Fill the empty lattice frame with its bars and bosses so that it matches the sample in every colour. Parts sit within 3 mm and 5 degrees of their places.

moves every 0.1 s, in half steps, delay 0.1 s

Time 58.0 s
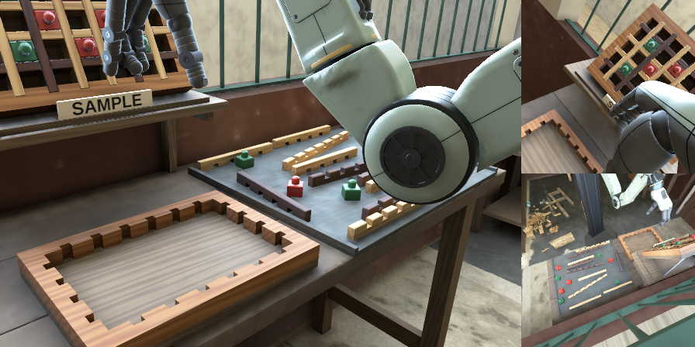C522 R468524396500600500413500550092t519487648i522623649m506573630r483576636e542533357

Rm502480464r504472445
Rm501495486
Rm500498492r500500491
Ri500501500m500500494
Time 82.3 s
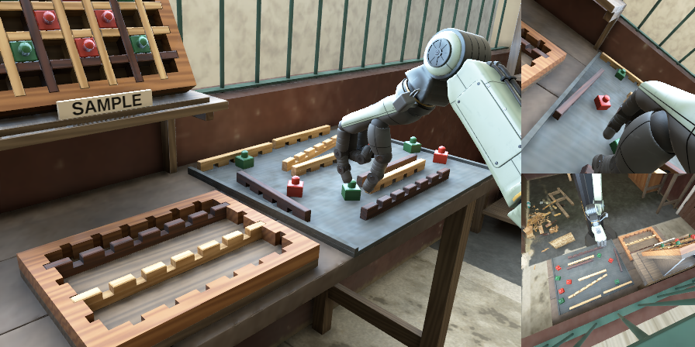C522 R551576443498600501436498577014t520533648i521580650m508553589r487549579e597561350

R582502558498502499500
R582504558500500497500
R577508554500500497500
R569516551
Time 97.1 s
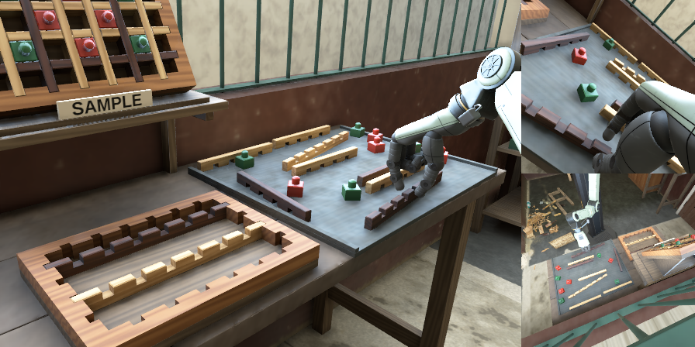C522 R576588456500600500429500570008t520536648i521575650m508552590r487548580e604559357

R500508500t500503500i500496500
R500504500t500503500i500496500
Rt499503500i500495500
R500500500t500504500i501495500
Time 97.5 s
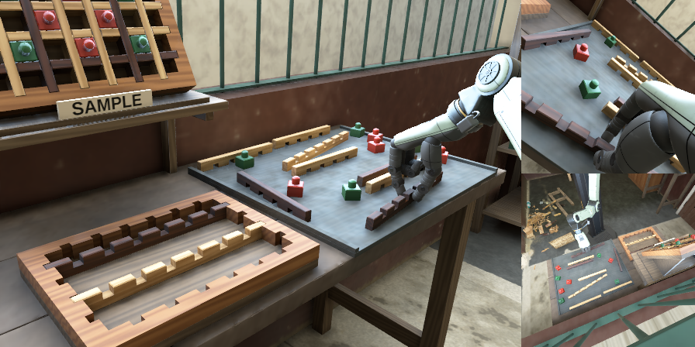C522 R576589456500600500429500570003t520539648i521571650m508552590r487548580e604559356

Rt500499500i500499500
Rt501503499i501496498m500500499r500500499
R500496500t501507498i501492497m500499496r500500496
R500488500i501493498
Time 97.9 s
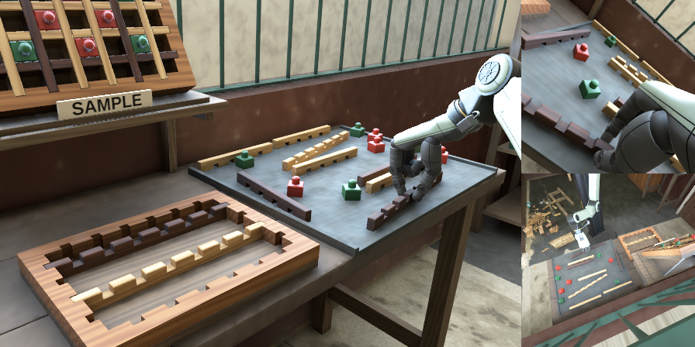C522 R576589456500600500429500570002t520539648i522569650m508552589r487549579e604559356

R500466500m500500496r500500496
R495446496t500507498m500500496r500500497
R471440478500500503500m500500496r500500497
R445448457502502504500m500500496r500500497
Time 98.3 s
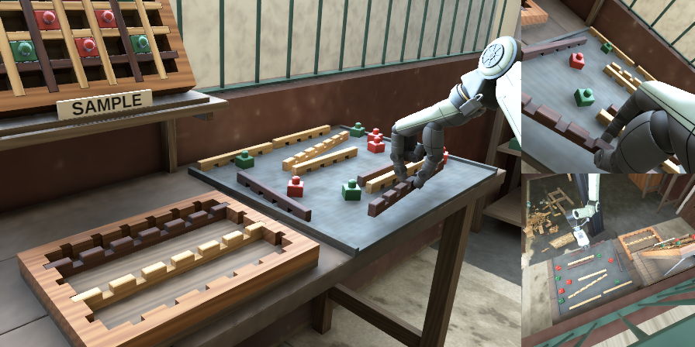C522 R573579454499600501429499571001t519540648i522569650m508552583r487549574e603558358

R428470442504502505500t501507498m500500496r500501497
R420486436505502506500
R419496435505502506500m500500496r500501497
R417500434502502507500
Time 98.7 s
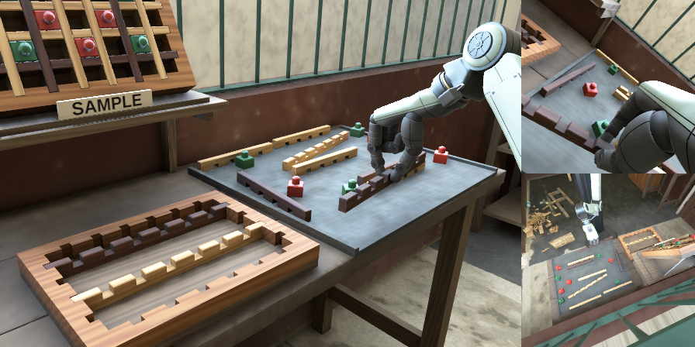C522 R556574440495600505431493572001t520541648i521569650m508552579r487550571e599562347

R417502434502504507500m500501497r500501497
R419500435505504506500
R419500435505502506500
R419500435504502508500m500501499r500501499
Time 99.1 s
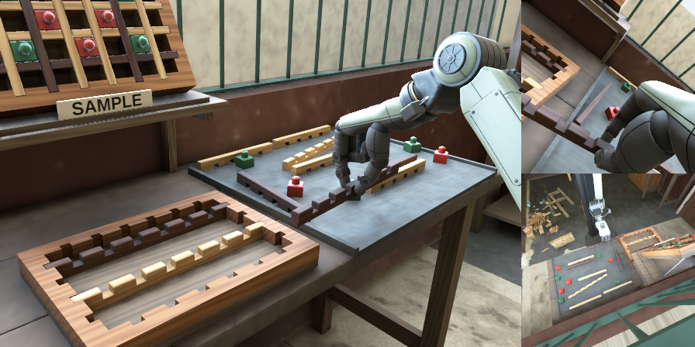C522 R537574426491599509433488573001t520541648i522569650m508553576r487551568e598565335

R419500435504502508500
R419500435507502508500
R417500434505502506500
R417500434505502506500
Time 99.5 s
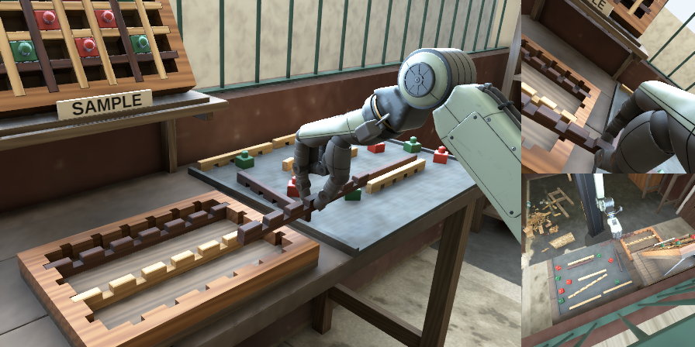C522 R519574411487598513436482574002t520541648i522569650m508554576r487551567e598566327

R419500435505502506500
R419500435504502508500
R419500435504502508500
R419502435505502506500
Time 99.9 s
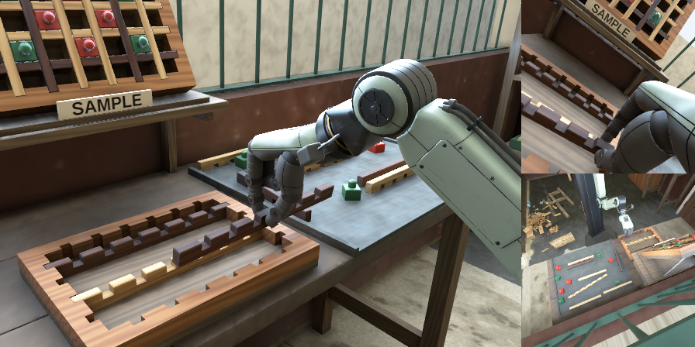C522 R500574397483597517438476575002t520541648i522569650m508554576r487551567e596566325

R420504436505502506500
R427510441505502506500
R445518457504502505500
R465522473502500504500
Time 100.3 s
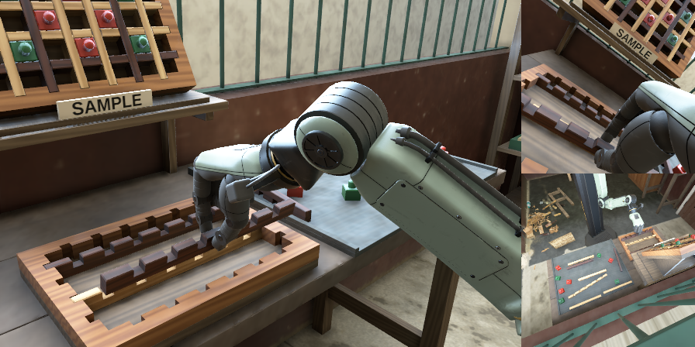C522 R484577384480595522441470575002t520541648i522569650m508554576r487551567e591565324

R484516488
hold
hold
hold
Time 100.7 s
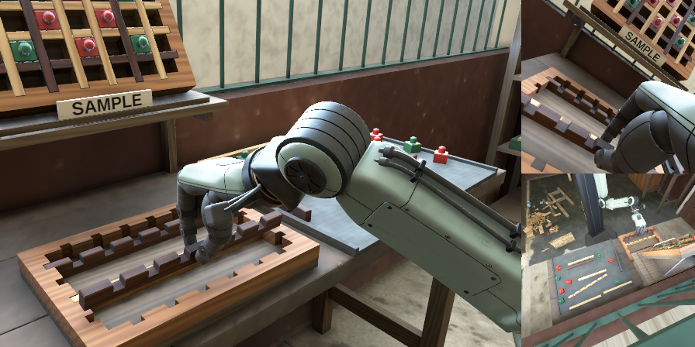C522 R482579383479595522441470575002t520541648i522569650m508554576r487551567e591565323

R506510495502502504500
R511520489504504508500
R512514494
R509506502502502501500
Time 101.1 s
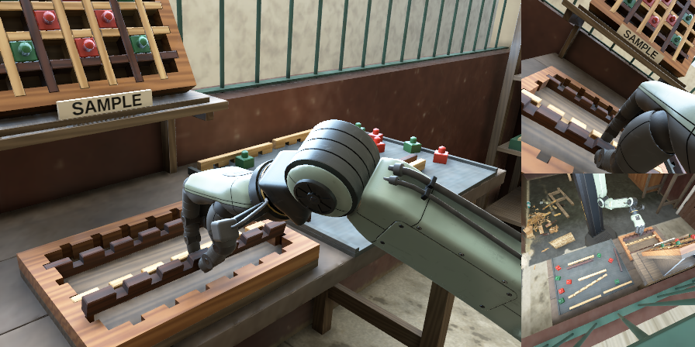C522 R484581382476594524443466575002t520541648i522569650m508554576r487551567e596566321

R504504501
R504508498501500496500
R500506500490500487500
R496506505477500477500
